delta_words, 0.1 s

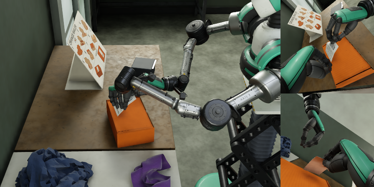R -25 844 1261, -84 50 -22, -49 -86 -12, 0, tips 15 40 123, 21 49 125, 4 52 124, -12 45 120, -27 49 110. L -58 840 1166, 1 100 0, 26 -1 -96, 0, tips 15 -41 123, 21 -51 125, 5 -49 124, -13 -51 122, -27 -53 109. Base. Camera 1011, 0 56 83, 100 -1 0

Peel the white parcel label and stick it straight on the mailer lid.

R right 5 down 19 away 1 tipaway 0t507519492i499490496m500495498r500501500l500500500 L right 0 open 1t501497499i500503499m500500500r500500500l500499500 B500500500
